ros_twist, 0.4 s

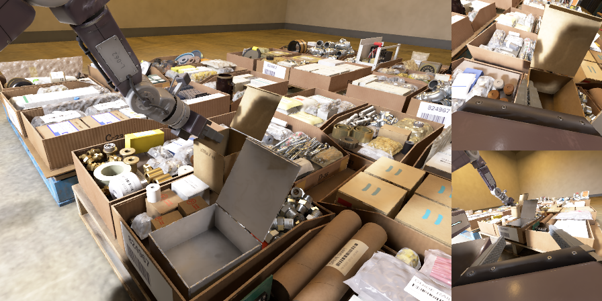R 378 -57 329, 20 98 -7, 98 -19 11, 110. L 405 648 337, 56 56 -60, 71 -71 0, 2. Camera 454 -55 671, -3 88 -47, 100 5 4

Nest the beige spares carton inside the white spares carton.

right_twist: {linear: {x: 0.000, y: 0.000, z: 0.000}, angular: {x: 0.00, y: 0.00, z: 0.00}}
right_gripper: {position: 0.110}
left_twist: {linear: {x: -0.003, y: 0.000, z: 0.096}, angular: {x: 0.00, y: 0.00, z: 0.00}}
left_gripper: {position: 0.004}
